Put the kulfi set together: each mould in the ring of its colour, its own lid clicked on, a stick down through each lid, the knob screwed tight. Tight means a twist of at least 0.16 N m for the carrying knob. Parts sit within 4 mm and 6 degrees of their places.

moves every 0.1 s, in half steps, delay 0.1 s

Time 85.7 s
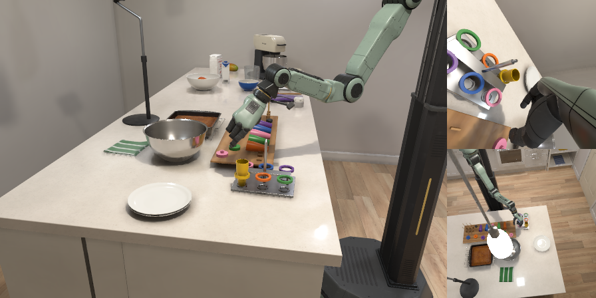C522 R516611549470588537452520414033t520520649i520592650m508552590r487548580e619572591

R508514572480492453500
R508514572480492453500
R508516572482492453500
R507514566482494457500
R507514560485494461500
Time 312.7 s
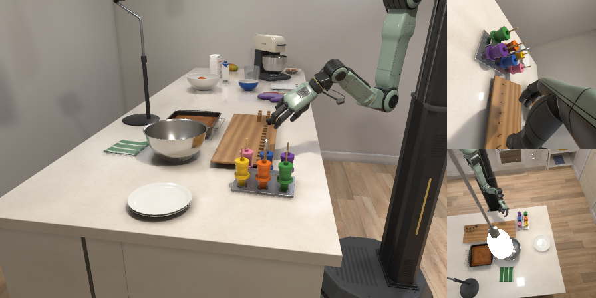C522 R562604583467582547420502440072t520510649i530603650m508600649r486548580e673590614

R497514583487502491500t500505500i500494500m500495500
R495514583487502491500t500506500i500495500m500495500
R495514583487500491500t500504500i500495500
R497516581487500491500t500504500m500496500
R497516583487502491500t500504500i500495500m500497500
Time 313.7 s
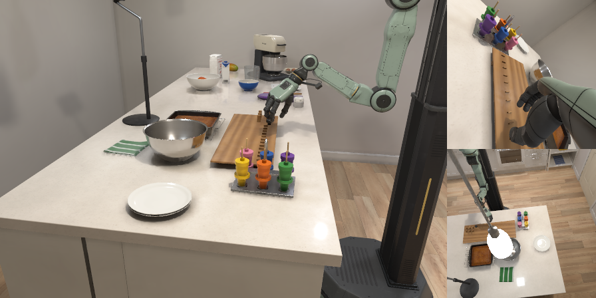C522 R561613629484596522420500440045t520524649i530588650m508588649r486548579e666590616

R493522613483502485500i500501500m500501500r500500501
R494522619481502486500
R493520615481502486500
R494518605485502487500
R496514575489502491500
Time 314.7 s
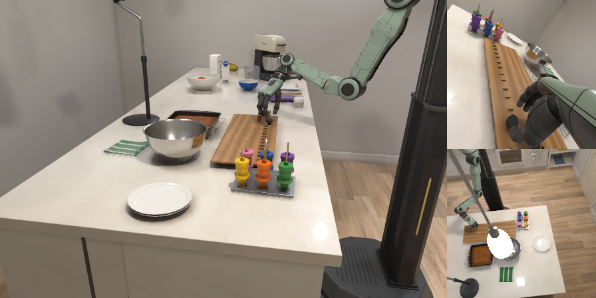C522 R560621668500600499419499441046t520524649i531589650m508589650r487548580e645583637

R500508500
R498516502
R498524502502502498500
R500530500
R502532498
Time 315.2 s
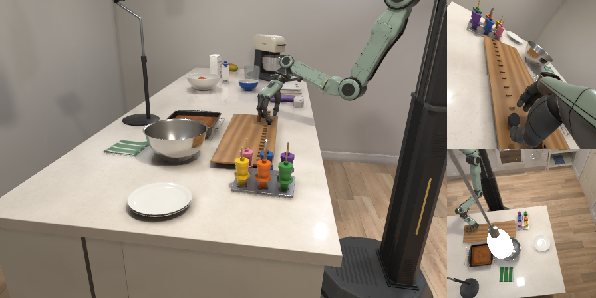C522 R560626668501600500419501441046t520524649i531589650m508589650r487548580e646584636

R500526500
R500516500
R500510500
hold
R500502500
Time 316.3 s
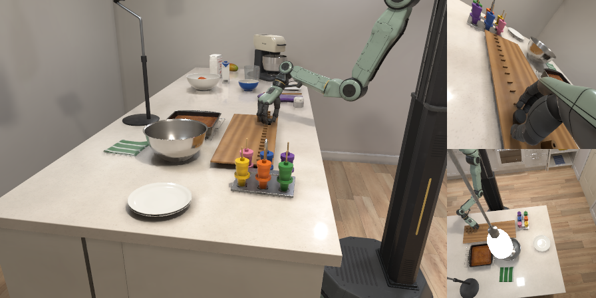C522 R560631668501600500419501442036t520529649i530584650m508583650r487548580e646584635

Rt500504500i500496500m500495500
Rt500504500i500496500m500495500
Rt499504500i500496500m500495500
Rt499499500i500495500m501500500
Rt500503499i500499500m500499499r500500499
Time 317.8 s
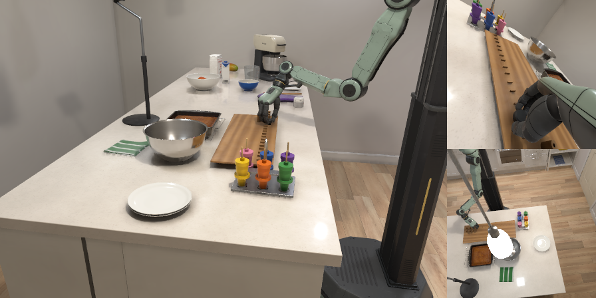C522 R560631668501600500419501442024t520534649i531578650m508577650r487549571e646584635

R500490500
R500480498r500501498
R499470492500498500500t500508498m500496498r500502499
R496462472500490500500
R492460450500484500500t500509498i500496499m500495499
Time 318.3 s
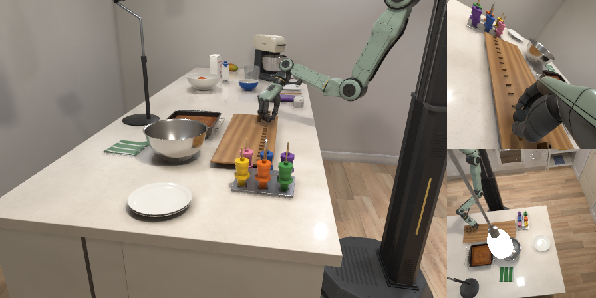C522 R560625667501600501420501440024t520534648i531578650m508577649r487551567e646584635

R487464419500476500500
R483470393498468500500
R482474379498462498500
R482474375498460498500
R480474373498460500500
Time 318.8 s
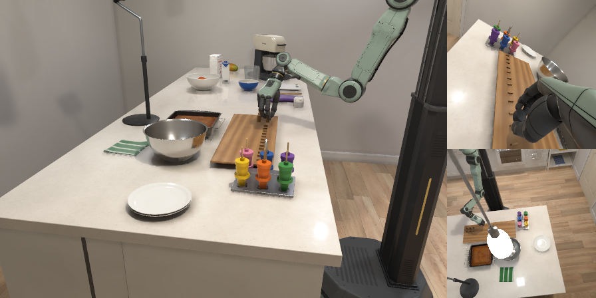C522 R556616640501600501440501420024t520534648i531578650m509577650r487552567e641584629

R480474373498460500500
R480474373498460500500
R480474373498460500500
R481476371498460498500
R479474371498462500500
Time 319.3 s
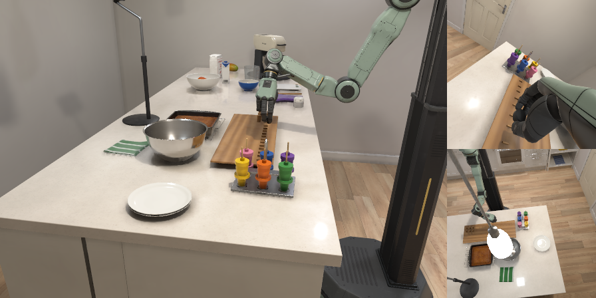C522 R550609606501600502474502403024t520534648i531578650m509577650r487552567e631581620

R480474373496462500500
R480474373496460500500
R480474373498460500500
R479474371498460500500
R479474371498460500500
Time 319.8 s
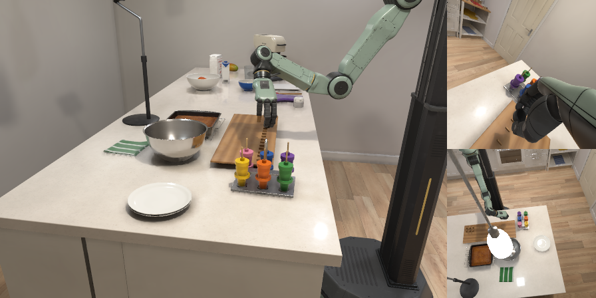C522 R545602571500600502511502401024t520534648i531578650m509577650r487552567e615572606

R482474373498462500500
R482474377498464500500
R482476383498464500500
R483478395498468500500
R484478407498472500500
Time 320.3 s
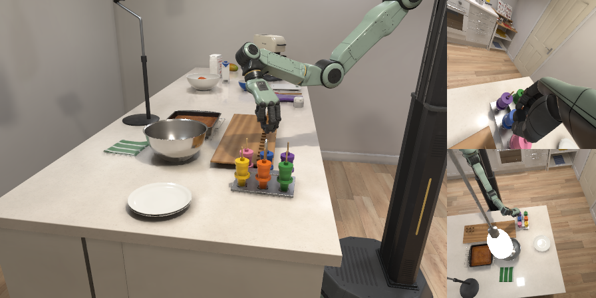C522 R540595535501600502548501412024t520534648i531578650m509577650r487552567e599554587

R488482427498478502500
R492488452498484502500
R496494476
R497496492498498500500
hold
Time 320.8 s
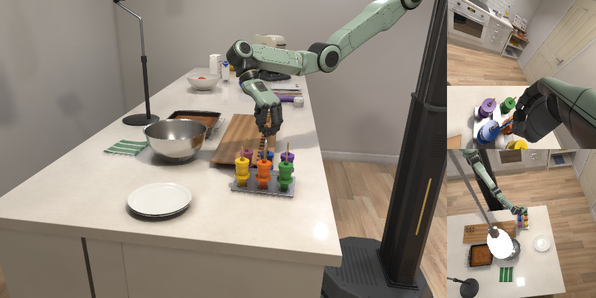C522 R538593523501600502559501419024t520534648i531578650m509577650r487552567e593542579

hold
hold
R500502500500500502500t501509498i499495499m499495497
R502506502
R504510502
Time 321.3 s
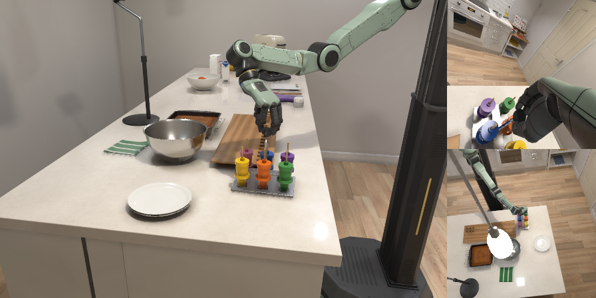C522 R538593523500600501559501419024t520534648i531578650m508576649r487552567e594543579

R502512502498500502500
R500514500
R500514500
R500510500
R500506500500504500500
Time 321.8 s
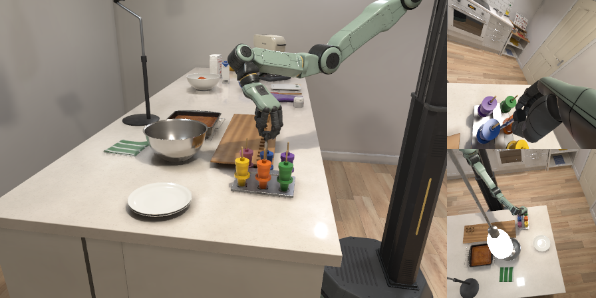C522 R538596523499600500559501419024t521534648i531578650m508576649r487552567e595544579

R500506500500524500500
R500506500500546500500
R500506500500556500500
R500506500500564500500
R500506500500574500500
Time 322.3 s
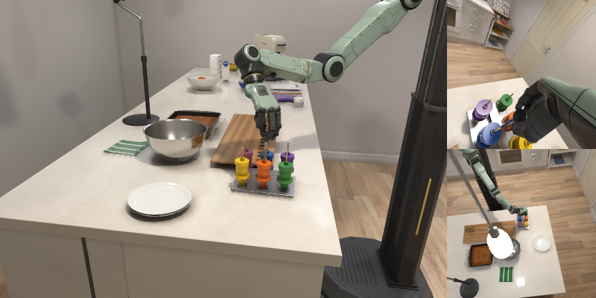C522 R538597523499600501528501404024t521534649i531577650m508576649r487552567e604557584

R500506500498580500500
R500506500498580502500
R500506500500580502500
R500506500500578500500t500509498m500496499
R498506498500576502500
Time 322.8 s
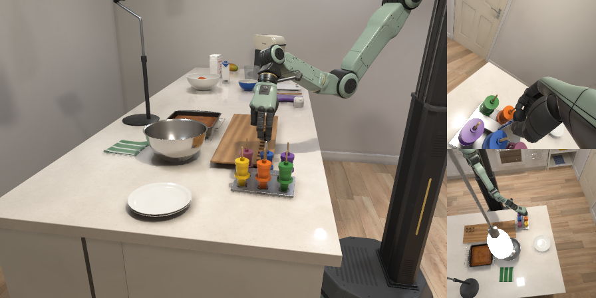C522 R538597523500600501456501410024t520534648i531577650m508576649r487552567e620571587

R498506498500576502500
R498506500500574502500
R498506500500574502500
R498506500500574502500
R498506500500574502500
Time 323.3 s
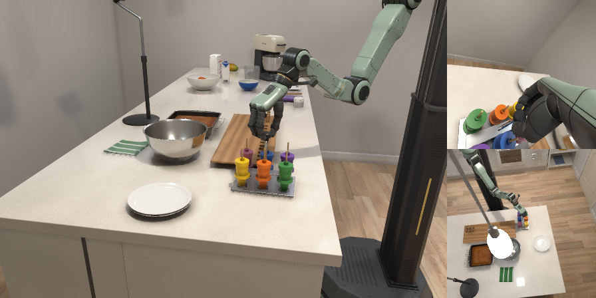C522 R538597523499600500408500460024t520534649i531577650m508576649r487552567e629575583

R498504498500574502500
R498506498500576500500
R498506500502580500500
R498504500502582500500
R496504500502582502500
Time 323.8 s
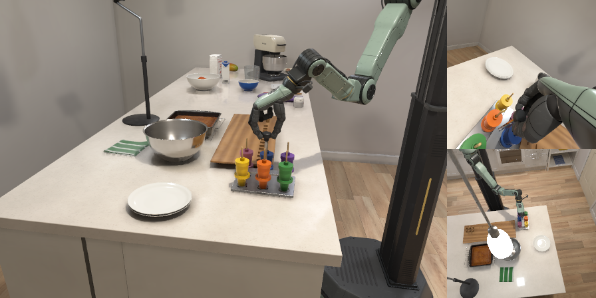C522 R538597523500600500405500531024t519534649i531577650m508576649r487552567e627569571

R496504500502582502500
R498504500500570500500t502507499i499498500m500498500
R498502500500538498500t501502500i500499500m500499500
R498502500500510498500t501500500i500501500m500501500
R498502500500498500500t501499500
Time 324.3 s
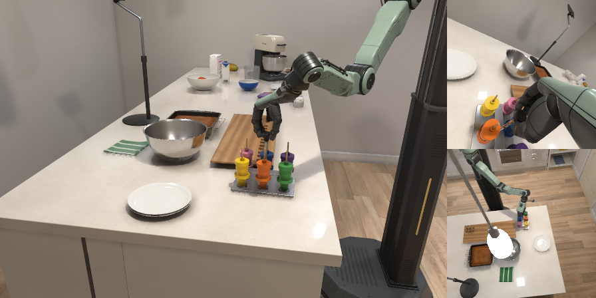C522 R538597523500600500435500576025t518533649i531577650m508577650r487552567e621559562

R498502500500496500500i500502500m500501500
R498502500500496500500t501499500m500501500
R500500500500488500500t501497500i500504500m500504500
R500500500500458500500t501494500i500506500m500507500r500498504
R500500502500432500500t500496500r500497507
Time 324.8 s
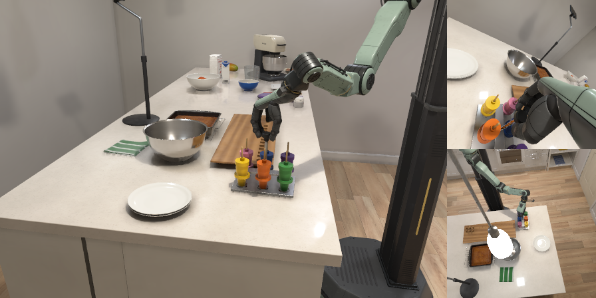C522 R538597522500600500428500569032t519530649i531580650m508580649r487552568e623563565

R500500504500422500500r500497508
R500500504500422500500r500499507
R500500500498422502500t500501500i500501500r500500505
R500500500498422502500r500500503
R500500500498424500500
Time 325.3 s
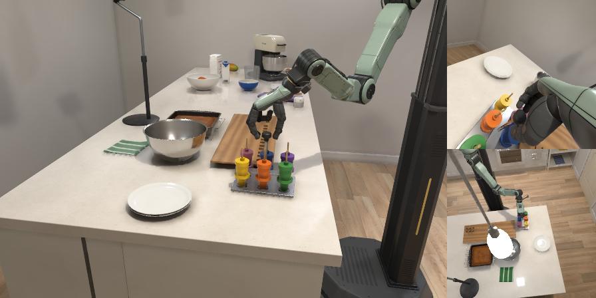C522 R538597523500600500400500503039t519527649i531585650m508585649r487549578e630573579

R500500500498424500500
R500500502498426500500r500500501
R500498502498428500500
R500500500500426498500
R498500498500426498500
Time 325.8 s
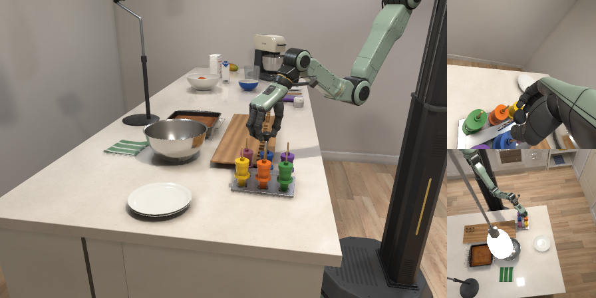C522 R538597523499600501427500432039t519527649i531585650m508585649r487549580e625574586

R498498500498426498500
R500498502498426498500
R500500502498426498500t500501500
R500500500498424498500t500504500i500497500m500497500
R500498500500422498500t500506500i500496500m500496500
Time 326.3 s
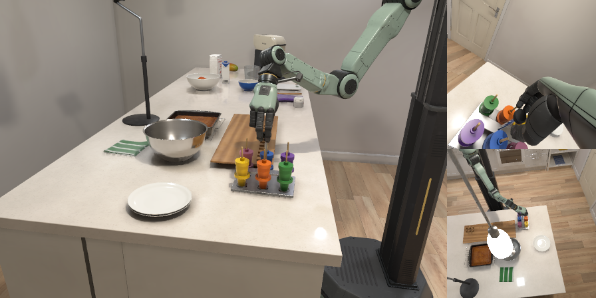C522 R538597523499600500482500402038t519528649i531585650m508585649r487549580e612565587

R500498500500422500500i500496500m500496500
R498498500500430500500t500505500i500496500m500496500
R500498500500436498500t500505500i500496500m500496500
R500496500500442498500t500499500i500496500m500496500
R500496500500460498500i500500501m500496500
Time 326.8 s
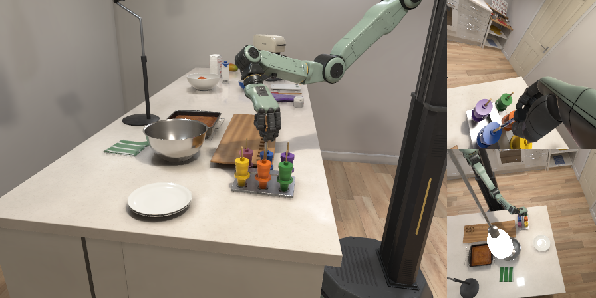C522 R538597523499600499552500415026t520533649i531579650m508578650r487549580e597547581

R500498498t499504499i500499500m501500500
R502498500500514500500t500509498i499497499m500499499r500500497
R502498502500542500500t500508498r500500496
R502500502500554500500
R502500500500562500500r500500497
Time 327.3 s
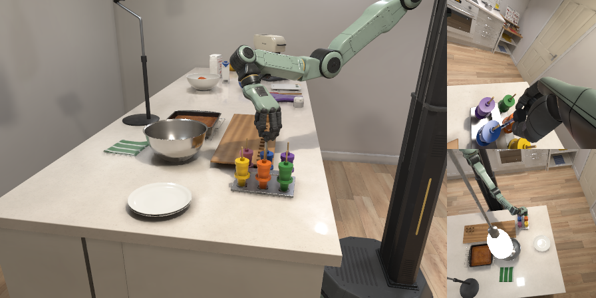C522 R538597523500600500540500408025t518534649i530579650m508577649r487549577e600553583

R502500498500570500500t503508499i500496499m500498499r500500497
R500498498500578500500t503509498m500497499r500500497
R500498500500580500500t503510498r500500497
R502500498500578502500t503512497i499496499m500497499r500501497
R502500498500576502500r500501497
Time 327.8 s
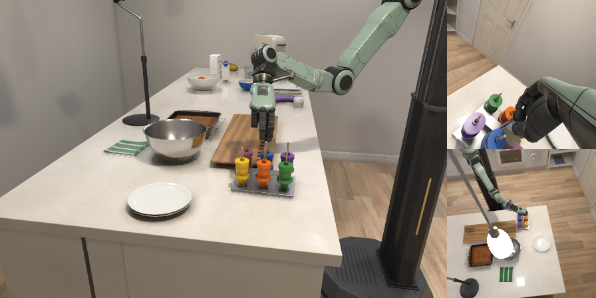C522 R538597523501600500472500404024t519534649i531578650m508577649r487549572e617569588

R502498498500576502500r500501497
R500498496500576502500t503511498i499495499r500501497
R500498496500574502500
R500498496500574502500
R498500496500574500500r499501499
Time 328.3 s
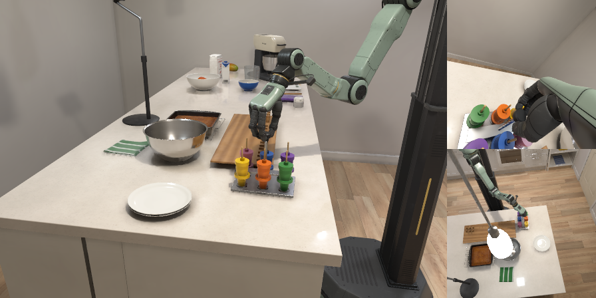C522 R538597523500600499416500446024t519534649i531578650m508576649r487551568e628575585

R498500496502574500500
R498498496502576502500
R498498496502576502500
R498500496502578500500
R496498496502580500500
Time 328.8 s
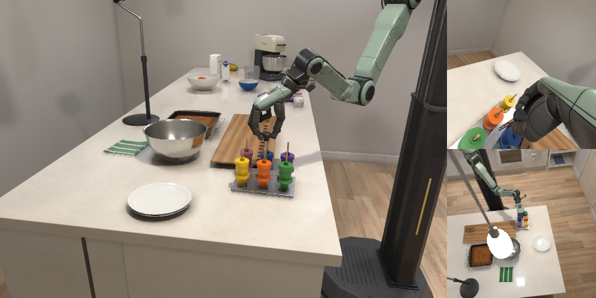C522 R539597523500600499401500515024t518534649i531578650m508576649r486551567e629571575

R496498496502580500500
R496498498502580500500
R496498498502574500500t505512497
R496498498502544500500
R496498500502514500500
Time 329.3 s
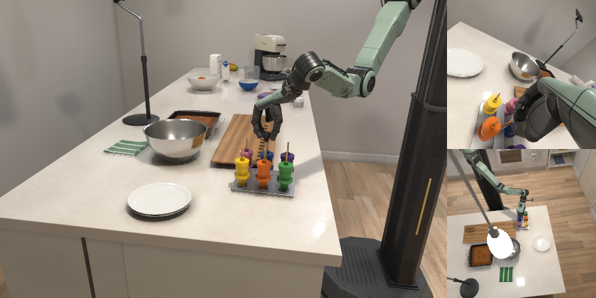C522 R539597523499600499435500576024t518534649i530578650m508576649r486551567e621559562

R496498500502502500500
hold
hold
R496498500500498500500t504508498i500497499m500498500
R496498500500496500500t501502500i500499500m500499500
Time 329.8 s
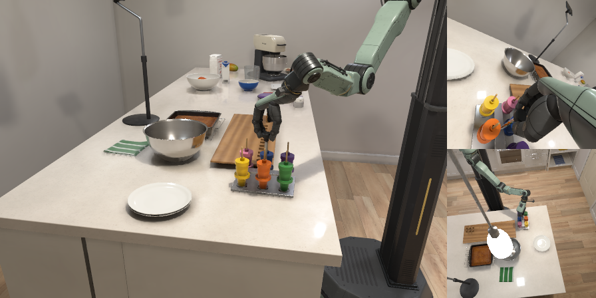C522 R539597523499600500437500577024t518534649i530578650m508576649r486551567e621559562

R494498500500496500500t500499500i500501500m500501500
R496498500500496500500
R498500498502496500500i500501500m500502500
R498500500502490498500t501500500i500502500
R498500500500464498500t501498500i500504500m500504500
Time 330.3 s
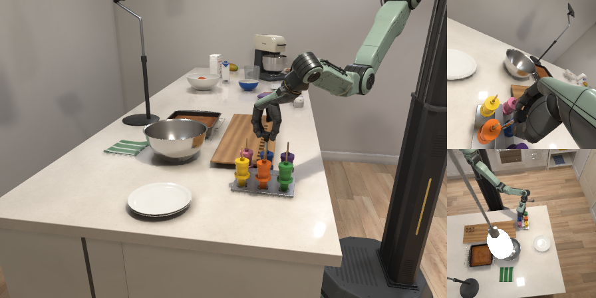C522 R538597523499600500433500575028t518531649i531579650m508578649r486551567e621560562

R500500502500436500500t501494499i500506500m500507500r500498504
R502500504500422502500t501494499r501497507
R502500502500420502500t501497500r501498509
R500500500500422500500r501499507
R498500500500422500500t500501500r500500505
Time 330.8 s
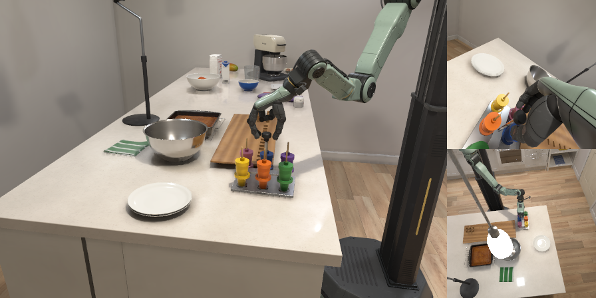C522 R538597523500600500402500521040t519526649i531585650m508585649r487549575e629572575

R500500500498422500500t500501500r500500503
R500502502498424500500
R500500502498426500500r500500501
R500500500498426500500
R500500500500426498500
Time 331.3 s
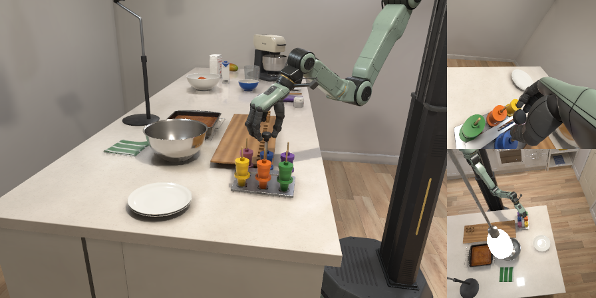C522 R538597523499600500416499445039t520527649i531585650m508585649r487548579e628575585

R500500500500426498500
R500500500498426498500
R500500500498426498500
R498498500498424500500
R498500500500424500500t500503500i500496500m501498501
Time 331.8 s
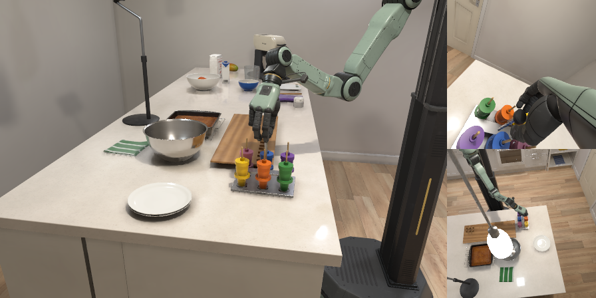C522 R538597523499600500465500406039t520527649i531585650m508585649r487548579e616568587

R500500500500422498500t500505500i500495500m501496501
R500498500500422498500t500505500i500495500m500496500
R500498500500428498500t500505500i500494500m500494500
R500498502500436498500t500504500i500494500m500494500
R500498502500440498500t500499500i500494500m500495500
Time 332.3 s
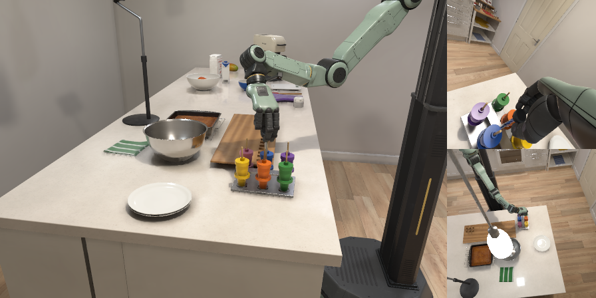C522 R538597523499600500534500406028t520532649i531579650m508579650r487548580e600552583

R500498500500454498500i500499500m500494500
R500498500502478500500t500504499i499496499m500498499
R500498502502508500500t500509498i499495498m500498498r500500497
R500498504500538500500t500512498i499493498m500497498r500500496
R500498504498554500500m500496498
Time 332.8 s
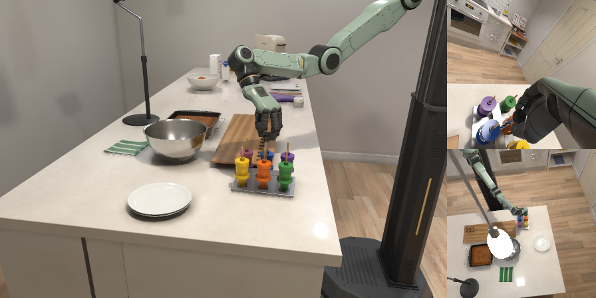C522 R538597523500600500547500412024t519533648i531578650m508576650r487549577e597549581

R500498502498560500500t502510498i499493498m499495498r500500497
R500498500500568500500t503509498i499492498r500500497
R500498500500578500500r500500497
R502498500500580500500r500501497
R502498500500578500500m500497499r500501497
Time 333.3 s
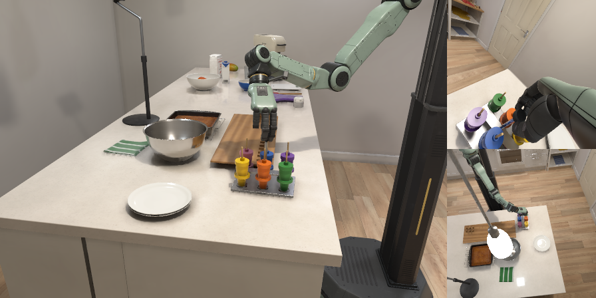C522 R538597523500600500482500402023t519534649i531577651m507575649r487549572e613566587

R502498500500576502500
R502498500500576502500t503510498r500501497
R502498498500574502500
R502498498500574502500
R500498498500574500500r499502499
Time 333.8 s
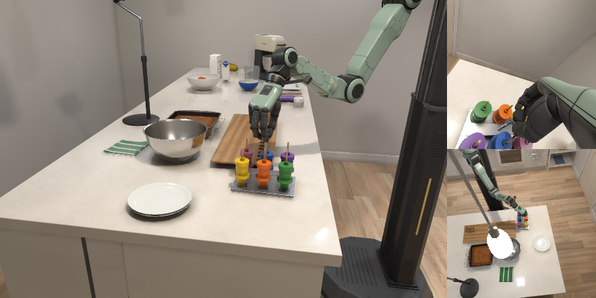C522 R538597523500600500421500438024t519533649i531577651m508575649r487550568e626575586

R500498498500574500500
R500498498502574502500
R500498496502574502500
R500498496502576500500
R500498496502578500500
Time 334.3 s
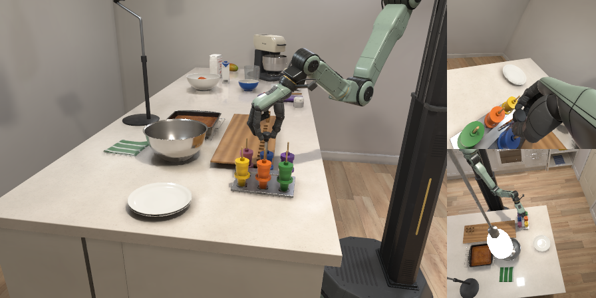C522 R538597523500600499400500505024t518533649i531577650m508575649r486552568e630573578

R498498496502578500500t504511498
R498498496502580500500
R498498496502580500500
R498498496502576500500
R498498496502550500500t506512497m501498500
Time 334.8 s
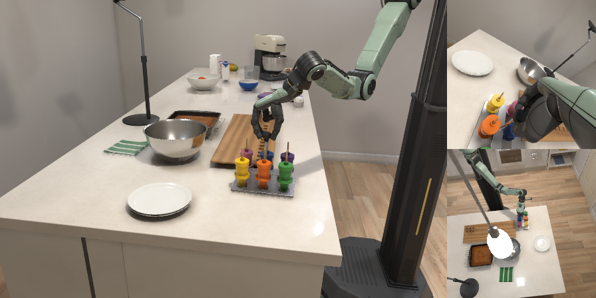C522 R539597523499600499426500567024t518533649i531576650m507575649r486552568e622561564

hold
hold
R496498498
Rt505509498i499494498m500498499
Rt501504499i499498499m500499499
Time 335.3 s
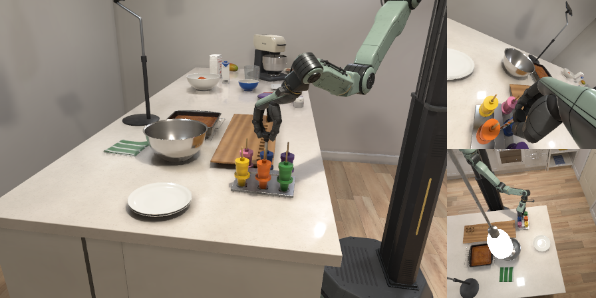C522 R539597523499600500436500577024t518533649i531576650m508575650r486552568e621559562

R496498496500498498500t499500500i500501500m500501500
R496498496500496498500
R498498498500494500500t501499500i500501500m500501500
Ri500501500m500501500
R500500498500492500500t502498500i500503500m500503500
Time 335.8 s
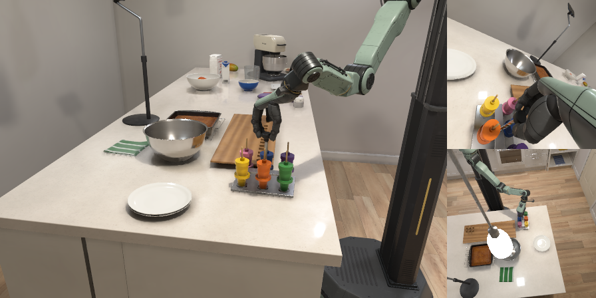C522 R538597523499600499434500575028t517530649i531578650m508577650r486552568e621559562

R500500498500466500500t502495500i500507500m500508500r500499503
R500502502502438498500t501494500i500507500m500509500r500499506
R500500504502424500500t501497500m500505500r500499506
R500500502500420500500t500501500r501499506
R502500502498422500500r501498505
